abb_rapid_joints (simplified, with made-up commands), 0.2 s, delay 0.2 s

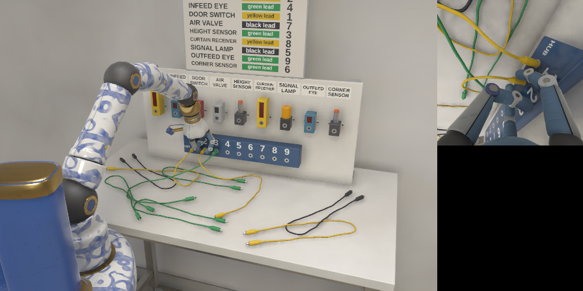R joints 24 38 -4 81 3 43 -3, 606 -278 92, 27 -14 -95, 85 -43 30, 29, tips 0 28 102, 17 9 147, -17 9 147. Torso joints 509. Base. Camera -870 -381 781, 91 2 -41, 2 -100 -2
MoveAbsJ [24.3,38.4,-4.0,81.3,3.5,42.9,-2.7], v10, fine, tool0;
g_MoveTo 28.9;
Set_thumb [0.0,28.2,102.2];
Set_index [17.1,9.4,146.6];
Set_middle [-17.3,9.1,147.0];
Set_torso [508.8];
Set_base [0.0,0.0,0.0];

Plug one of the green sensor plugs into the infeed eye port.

MoveAbsJ [24.6,34.2,-4.0,85.9,3.5,42.5,-3.2], v100, fine, tool0;
g_MoveTo 28.5;
Set_thumb [0.0,28.1,102.2];
Set_index [17.3,9.3,146.4];
Set_middle [-17.1,9.1,147.0];
